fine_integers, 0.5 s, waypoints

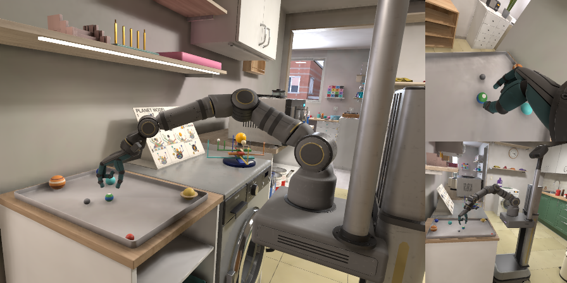R 610 276 54, -8 15 -98, 90 44 0, 22, tips 12 16 104, 13 63 105, 6 37 63. Base. Camera -20 796 348, 46 -87 -18, -88 -48 5
60967,27572,5409,-15837,-25362,-1350,2192,1244,1562,10414,1267,6334,10539,568,3693,6284,0,0,0

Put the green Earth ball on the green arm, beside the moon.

60616,28044,2131,-15840,-25365,-1351,1256,1251,2216,10417,1271,5537,10543,568,3693,6184,-1,-20,1
